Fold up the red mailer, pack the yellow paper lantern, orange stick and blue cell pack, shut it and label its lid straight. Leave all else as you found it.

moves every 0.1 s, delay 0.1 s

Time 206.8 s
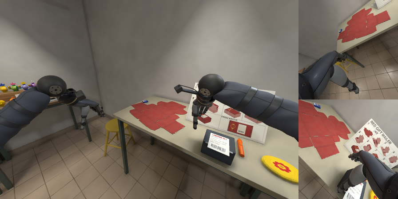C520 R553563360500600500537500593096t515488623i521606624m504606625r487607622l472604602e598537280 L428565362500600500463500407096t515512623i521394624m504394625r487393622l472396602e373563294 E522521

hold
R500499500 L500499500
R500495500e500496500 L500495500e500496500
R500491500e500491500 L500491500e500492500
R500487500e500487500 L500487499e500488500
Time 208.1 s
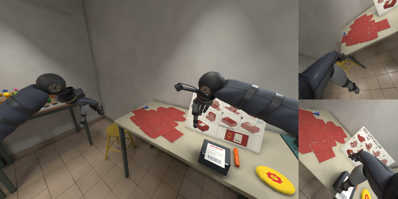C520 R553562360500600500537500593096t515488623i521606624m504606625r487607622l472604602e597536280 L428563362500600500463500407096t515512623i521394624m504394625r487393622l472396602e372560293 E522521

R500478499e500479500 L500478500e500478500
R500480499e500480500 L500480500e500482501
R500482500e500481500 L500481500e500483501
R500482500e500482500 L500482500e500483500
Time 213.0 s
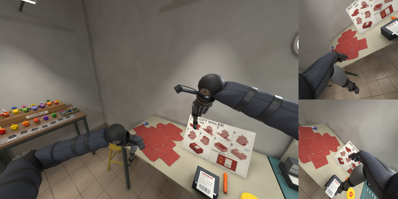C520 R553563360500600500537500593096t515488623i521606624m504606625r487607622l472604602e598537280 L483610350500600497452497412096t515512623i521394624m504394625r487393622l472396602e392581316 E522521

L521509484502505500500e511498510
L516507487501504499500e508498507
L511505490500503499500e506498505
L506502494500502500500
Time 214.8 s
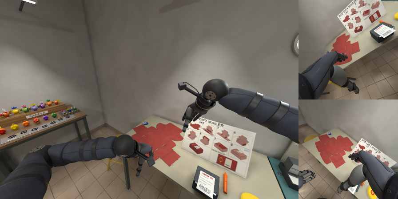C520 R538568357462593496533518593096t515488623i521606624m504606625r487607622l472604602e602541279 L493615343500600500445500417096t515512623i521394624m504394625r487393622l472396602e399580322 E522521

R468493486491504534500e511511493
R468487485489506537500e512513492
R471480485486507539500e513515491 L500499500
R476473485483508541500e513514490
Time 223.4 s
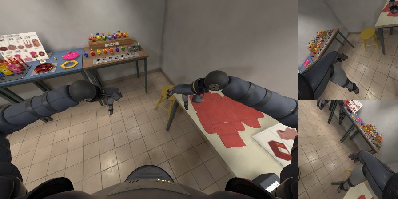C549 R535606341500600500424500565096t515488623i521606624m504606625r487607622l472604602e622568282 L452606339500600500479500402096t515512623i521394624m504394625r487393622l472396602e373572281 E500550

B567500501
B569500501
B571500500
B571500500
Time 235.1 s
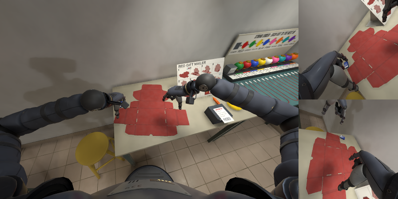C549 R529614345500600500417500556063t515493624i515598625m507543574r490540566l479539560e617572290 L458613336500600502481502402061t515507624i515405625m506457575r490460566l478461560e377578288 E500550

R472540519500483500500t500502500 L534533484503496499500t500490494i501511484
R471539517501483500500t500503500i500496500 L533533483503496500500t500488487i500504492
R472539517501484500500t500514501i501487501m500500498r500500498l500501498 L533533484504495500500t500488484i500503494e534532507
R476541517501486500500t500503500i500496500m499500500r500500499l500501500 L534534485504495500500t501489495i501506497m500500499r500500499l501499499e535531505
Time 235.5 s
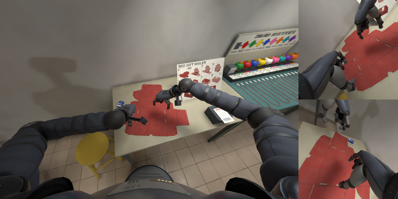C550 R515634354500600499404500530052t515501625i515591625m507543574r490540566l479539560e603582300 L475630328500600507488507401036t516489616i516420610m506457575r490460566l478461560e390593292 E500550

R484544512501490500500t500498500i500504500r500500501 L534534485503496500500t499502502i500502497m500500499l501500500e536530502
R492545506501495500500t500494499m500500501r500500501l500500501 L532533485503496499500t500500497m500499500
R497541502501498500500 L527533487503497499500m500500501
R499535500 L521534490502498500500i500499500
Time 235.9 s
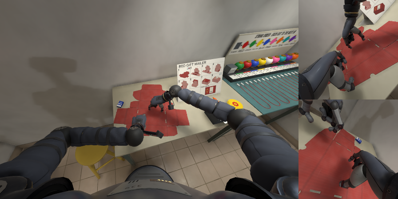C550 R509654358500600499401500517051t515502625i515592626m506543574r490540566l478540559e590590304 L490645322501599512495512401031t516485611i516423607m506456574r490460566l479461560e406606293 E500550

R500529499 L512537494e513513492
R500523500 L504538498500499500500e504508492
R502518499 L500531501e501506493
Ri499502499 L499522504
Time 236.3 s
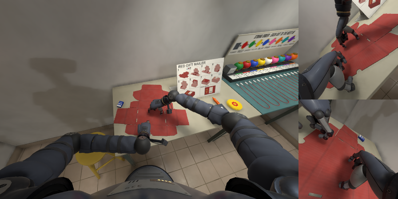C549 R508661360499600501401499517053t516500624i516590626m506543574r490540566l478540559e586596304 L494659320500599514497514401030t516484607i516422607m506457575r490460566l479461560e412613290 E500550

Rt499502500i499503499 L500513504
Rt499503501
R504518499t499504501i499504500
Ri499504500
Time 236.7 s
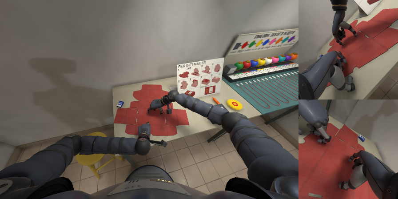C549 R508661360499600501401499517053t516499624i515590625m506543574r490540566l478540559e586596305 L494665321500599514497514401030t516484607i516422607m506457575r490460566l479461560e412614289 E500550

Rt499505501 L499500503500500500500
Ri499505500
L500503504
Rt499506501i499506500 L500506505
L500506505
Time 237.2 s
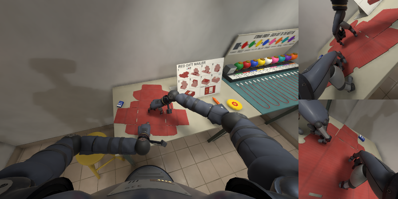C549 R508661360499600501401499517052t515500624i515591626m506543574r490540566l478540559e586595305 L494665321500599514497514401030t516485607i516422607m506457575r490460566l479461560e412614289 E500550

Rt498505500i499506499
Rt500505501i500499500 Lt501499500
Rt500513500i500489500m500500498r500500497l501500498
Rt501521500i501481500m500500497
R503519498t500518500i500485500m500500497r500500497l501500497 L499504506t501500500
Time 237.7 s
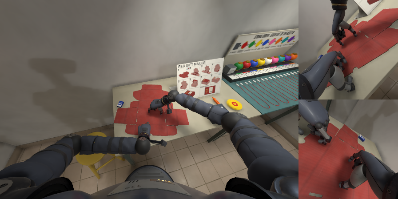C549 R508661360499600501401499517052t515500624i515590626m506543574r490540566l479539559e586595305 L494665322500599514497514401029t515484607i516422607m506457575r490460566l479461560e412614289 E500550

R504520494t500515500i500489500m500500497r500500497 L499503509
R504521493t501510500i501494500m500500497r500500497l500500498 L500503512
R505521494t501506501i501497501m500500497r500500497l500500498 L500503512
Rt502503501i502499501m500500497r500500497l500500498 L500503509
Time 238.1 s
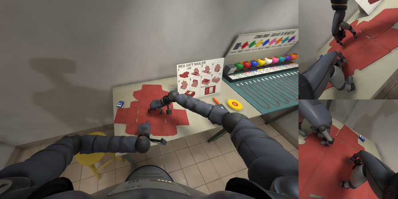C549 R508661359500600502402499517047t513504624i513588625m506544569r490540562l479540556e587596304 L494665323500599514497514401029t516484607i516422607m506457575r490460566l479461560e412614289 E500550

Rt502501501i502500501r500501498l500501498
Rm500501500r500502500l500501500
Rt503499500i502501500m500500502r500501502l500500501
Ri502502500m500500503l500499502
Rt503498500m500500503r500500503l500499502 L500500506504500500500t501498499
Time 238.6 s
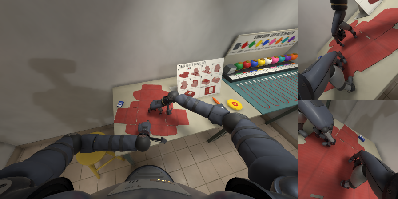C549 R508661359500600502402499518047t512505624i513588626m506544568r490541560l479540554e587596304 L494665324500599514497514401031t516485607i516422607m506457575r490460566l479461560e412614290 E500550

Ri502502500m500500503l501500502 L500494506509500500500
R504521495r500500502l501500502 L500488506513500499500t500497499e499500500
Re499504498 L500485506516500499500t500496498
Ri502503500m500500501r500499501 L500483508516499500500
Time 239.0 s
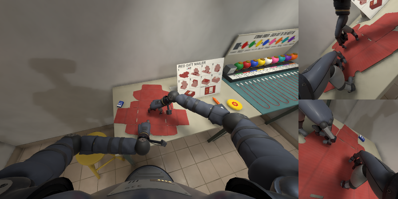C549 R508661359500600502402499518047t512504624i513588625m506544571r491541563l479540557e588596304 L494662325501597524496524403032t517486608i516422607m506457575r490460566l479461560e412614289 E500550

Rt503498501l500500501 L500481511515499500500
Rm500500501r499500501 L501480515512500499500t499495497
L501481521
L499486527500497500500t500495497e501491512
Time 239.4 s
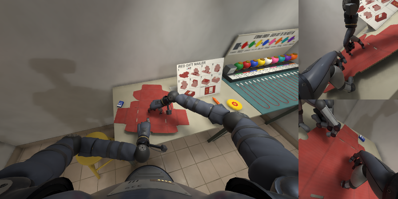C549 R508661359500600502402500517047t512505624i513589625m506544572r490540564l479539558e588595305 L494654326502590544497544410031t516485607i516422607m506457575r490460566l479461560e412614289 E500550

L495494532495494501500t500496498e502491513
L492500537492493501500e501491512
R505521497 L488504540490493500500t499501500e499491511
L484510540489493500500t498504501e496491509
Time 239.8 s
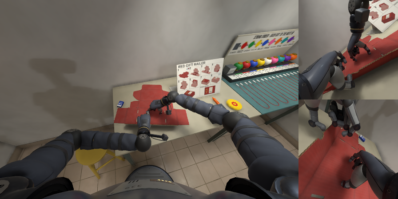C549 R508661359500600502402500517047t511505624i513590625m506544573r490541564l479540558e587595306 L494647334500592540501540408024t517479605i516422607m506457575r490460566l479461560e413611295 E500550

L483516538489494501500t498506502
L489512534492496499500t499505501
L493513530494498499500
L495517526
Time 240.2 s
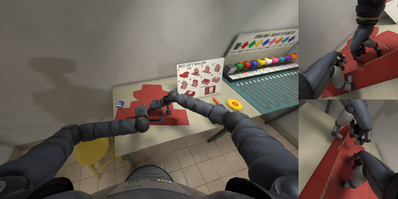C549 R508661359500600502401500517048t512504624i514590625m506544573r490541564l479540558e588595305 L488651349498597524510524403029t516483607i516422607m506457575r490460566l479461560e412607297 E500550

R505521496 L497520521499500500500
L498517515
L497513511
L496513510
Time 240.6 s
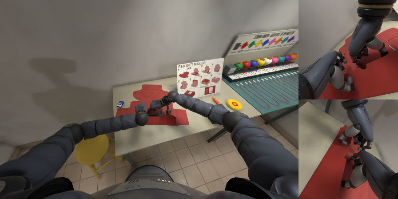C549 R508661359500600502401500517047t511505624i513591625m506544573r490541564l479540558e587595306 L488655356499598521511521403031t515485607i516422607m506457575r490460566l479461560e413607299 E500550

R505521498 L497513509
Lt501499499
L497511508t501500501i499498502
R505522500 L497500496500500501500t501507510i499490514e495498500
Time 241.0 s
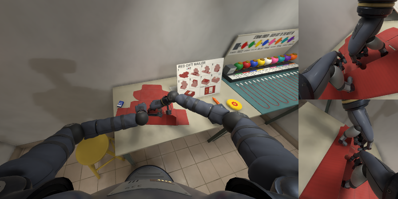C549 R508661359500600502401500517048t510505624i514591625m506544573r490541564l479540558e587595306 L488656356499598520511520403031t515485607i516422607m506457575r490460566l479461560e414607299 E500550

R505524504 L497487479498500501500t501511516i499491516e490496498
R506525504 L496478466496505500500t500509512i500493510e482495495
L492474462496511500500t499509508i500492505e472490493
L483479467495516500500t500506504
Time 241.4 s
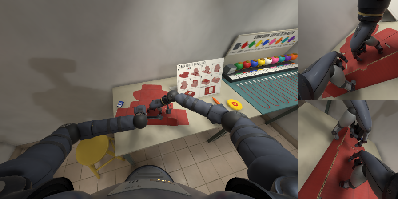C549 R507661360500600501401499517050t516502624i517590625m506544573r490541564l479540558e586595306 L486649346499598517508517402046t516495621i515412623m506457575r490460566l479461560e409606298 E500550

L474487476495518500500t502504502
L467492480495519501500t501502500
L464495480496519501500t499501499
L464499477496518500500t498501500
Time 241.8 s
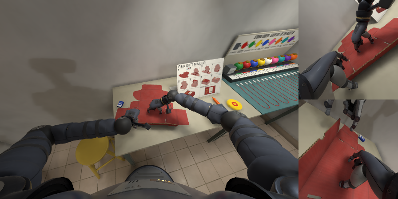C549 R507661360500600501401499516050t516502624i517590625m506544573r490541564l479540558e586595306 L476642333501599512482512402055t517501625i515405625m506457575r490460566l479461560e390597291 E500550

L464503473496517501500
L464508471497515501500
L467512472497513501500
L478526484497509500500e485483477
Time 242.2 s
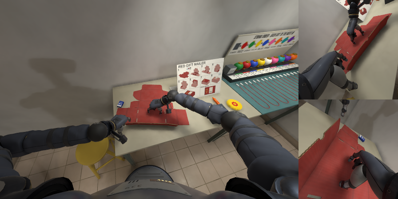C549 R507661360500600501401499517050t516502624i517590625m506544573r490541564l479540558e586595306 L459642320503600507457507410056t515502624i515405625m506457575r490460566l479461560e370582274 E500550

L493544499e501507496
L501538507
L502517506
hold
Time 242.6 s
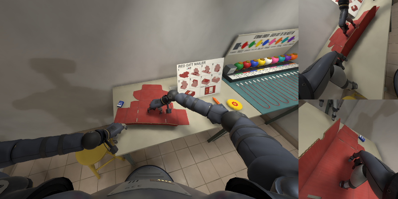C549 R507661360500600501401499516050t516502624i516590625m506544573r490541564l479540558e586595306 L454656315503600505450506413056t515502625i515405625m506457575r490460566l479461560e368581269 E500550

hold
hold
hold
L501502505
L501503507
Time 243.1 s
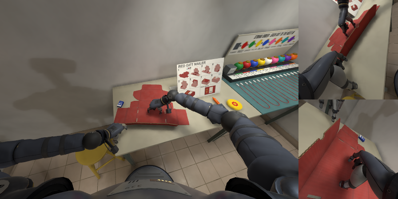C549 R507661360500600501401499517050t516502624i516590625m506544573r490541564l479540558e586595306 L454656315503600505450506413056t515502625i515405625m506457575r490460566l479461560e368581269 E500550

L501503508
hold
hold
R507524499 L501502519501500500500
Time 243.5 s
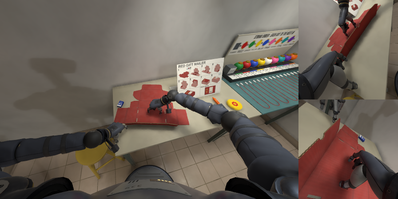C549 R507661360500600501401499517050t516502624i516590625m506544573r490541564l479540558e586595306 L454656316503600505450506413056t515502625i515405625m506457575r490460566l479461560e368582270 E500550

R507523499 L502503533502501499500
L502504538501505499500
R507522499 L502503537501510499500
L504502534500514500500
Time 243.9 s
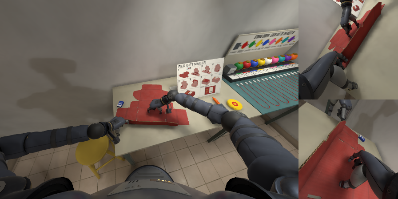C549 R508661360500600501401500516050t516502624i516590625m506544573r490541564l479540558e586595306 L455657328505600507446508416055t515502625i515406625m506457575r490460566l479461560e370582274 E500550

L507501530500517500500i500498500
L511501526500517500500e511484530
L515501522500517500500
L519502517499518500500
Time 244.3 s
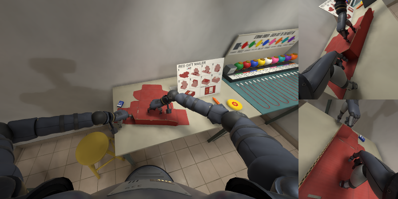C549 R508661360500600501401500516049t515503624i516590625m506544573r490541564l479540558e587595306 L459657339506600506427509433055t515502625i515406626m506457575r490460566l479461560e374577285 E500550

L522502511499517500500i500497499
L525502502500513500500i501497499
L528502492500509500500
R506522499 L525502481
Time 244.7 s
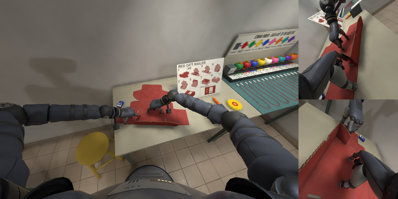C549 R508661360500600501401500516049t516503624i516590625m506544573r490541564l479540558e586595305 L468657341508600505413509451056t515502625i515404625m506457575r490460566l479461560e381570298 E500550

L520502477499501500500
L510502486
L503502498
L501502503i500501501
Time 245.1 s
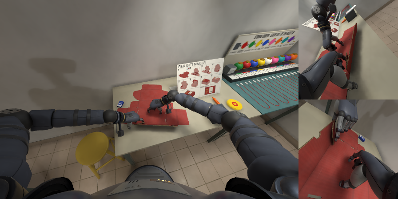C549 R508661360500600501401500517050t515503624i516590625m506544573r490541564l479540558e586595306 L475657333508600505412509453057t515502625i515403625m506457575r490460566l479461560e382576297 E500550

hold
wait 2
L500503502i501501500
hold
L500503502i501502500
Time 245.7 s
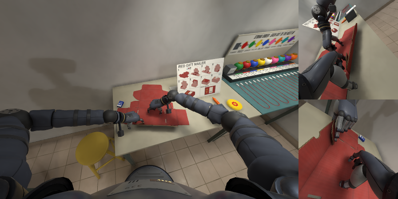C549 R507661360500600501401500516050t516502624i516590625m506544573r490541564l479540558e586595306 L475657333508600505412509453056t515502625i515404626m506457575r490460566l479461560e382577296 E500550

hold
Li500502500
hold
L495498511t500498500i499504500m500500499
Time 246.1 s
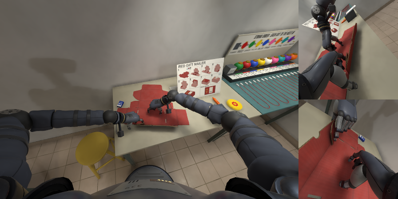C549 R507661360500600501401500516050t516502624i516590625m506544573r490541564l479540558e586595306 L475657332508600505412509453056t515502625i515405625m506457575r490460566l479461560e382577296 E500550

L486492525t500490501i500510501m500500497r500500499l500499498
L480485530499502500500t501480501i501520501r500500497l500500497
L477481524499504500500t502467497i503532497m500500497
L476478519500504500500t502462492i503536492m500500497r500500497l501500497e494460502
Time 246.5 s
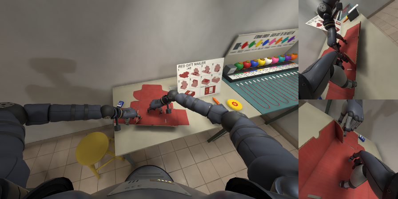C549 R507661360500600501401500516050t516502624i516590625m506544573r490541564l479540558e586595306 L470653340508600504412509454042t515493625i515415626m506456572r490460565l479461558e382568299 E500550

L475481515500504499500t500513498i499487495m500500503r500500503l500500502e488483489
L475487511500506498500t499521495i498482485l500500503e482505478
L475492509500508498500t499519488e482516475
L474494510500508498500t500501484i499494493m500500501e486520477
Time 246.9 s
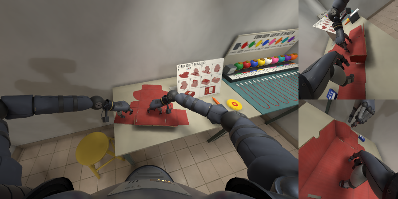C549 R507662360500600501401500516050t516503624i516590625m506544573r490541564l479540558e586595306 L458645345510599505409511461027t516483623i516425619m506457574r490460565l479461558e377559295 E500550

L470502520500510498500t499500491i500500496e494521486
L466513528500513499500t499501498i500502499e504519500
L470523530500513499500t500495501i501508497m500500498r500500498l500500499
L477530528500511500500t500497499i500502500m500500499r500500499l501500500
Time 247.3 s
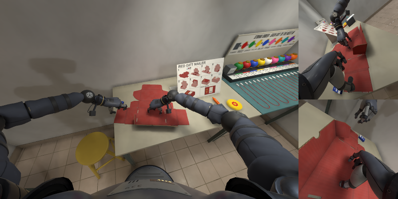C549 R508661360500600501401500517050t515502624i516590625m506544573r490541564l479540558e586595306 L445644352513599504404514475031t515485609i516422609m506457575r490460566l479461559e374568290 E500550

L487537519500507500500t501491496i501507497m500500497r500500498l500499498
L495540511t501502497i500496499m500500501r500500501l500500501
L499536505
L501527503500500501500t500505500i499495501
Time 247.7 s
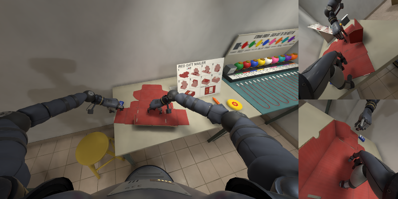C549 R507661360500600501401500516050t516502624i516590625m506544573r490541564l479540558e586595306 L438659359515599502402515486022t516479607i517427607m506457572r490460565l479461558e382578295 E500550

L502516503
hold
hold
R505522500 L505504503e501497502
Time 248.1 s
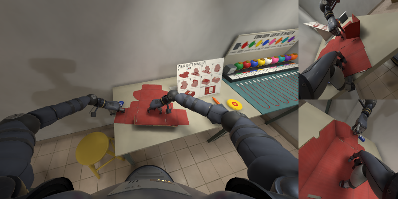C549 R507661360500600501401500517050t515503624i516590625m506544573r490541564l479540558e586595306 L439665359514599502402514486029t516484607i516422608m506457574r490460566l478461560e384582296 E500550

R503522500 L508503503
L510503503
L508503503
R504522499 Lt500499500
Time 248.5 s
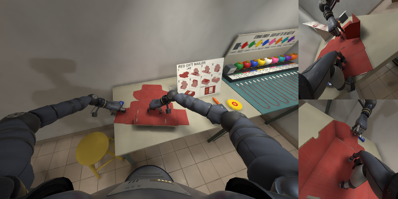C549 R507661360499600501401499517050t515501624i516588625m506544573r490541564l479540558e586595306 L440665360513599503402514486031t516485607i516422608m506457574r490460566l478461560e385581297 E500550

R505522499 L507504503
Lt500498499
Lt500497499
L506503502t500496499
L505498502500500493500
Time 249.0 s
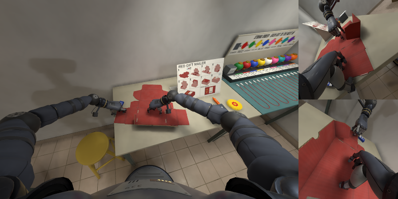C549 R507661360499600501401499517051t515500624i516587625m506544573r490541564l479540558e586595306 L441665360513599503402513486032t516486608i516422608m506457574r490460566l478461560e385581297 E500550

L504492502501500488500t500495499
L505487502501500486500
L506483502501500485500t501494497
L509481502502501485500e497510489
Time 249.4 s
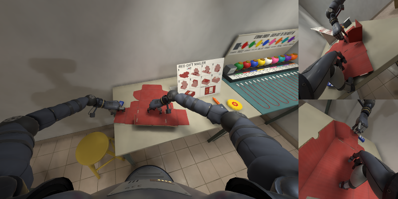C549 R507661360499600501401499517051t515500624i516587625m506544573r490541564l479540558e586595306 L441661359526596504405527486032t515486608i516422608m506457574r490460566l478461560e383584293 E500550

L512481502502501486500e499513489
L516483502501500487500t501496498e501514491
L518486502500500488500e503514492
L521489502500501489500e506516493
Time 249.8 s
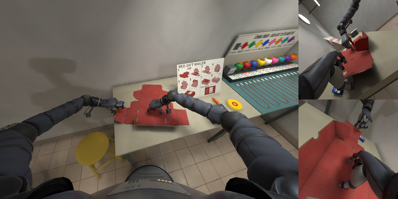C549 R507661360499600501401499517051t515500624i516587625m506544573r490541564l479540558e586595306 L444652359545589508412546488028t516482606i516422608m506457574r490460566l478461560e382588289 E500550

L523492502500501490500e507516495
L525496501500500493500t500502501e507514496
L526501502500500498500t500504501
L527506502499500503500t500505502
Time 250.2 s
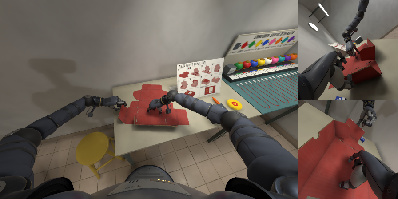C549 R507661360499600501401499517051t515500624i516588625m506544573r490541564l479540558e586595306 L452645359556582509419557489024t516478605i516422608m506457574r490460566l478461560e384593286 E500550

L525510502498500507500t500507502
L522508504498500509500t500505501
L518507504498500510500
L510505503499500506500t500502500
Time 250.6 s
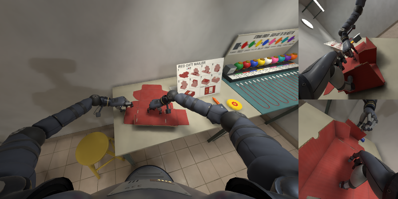C549 R507661360499600501401499516051t515500624i516588625m506544573r490541564l479540558e586595306 L462648358548587507414549488030t516484607i516422608m506457574r490460566l478461560e386593289 E500550

L503504503
hold
hold
R507522499 L487493502498498508500t501500500
